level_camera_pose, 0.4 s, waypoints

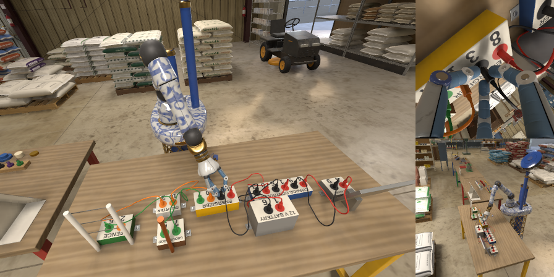R 10 632 484, 38 82 -43, 53 -57 -63, 16, tips 0 -16 145, 14 7 145, -15 7 146. Base. Camera 714, -3 60 80, 100 6 0
R503658371538582457553443437016t500500500i500500500m500500500 B500500500

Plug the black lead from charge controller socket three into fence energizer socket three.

R503655371520595478579470446027t500495502i504503501m496504502
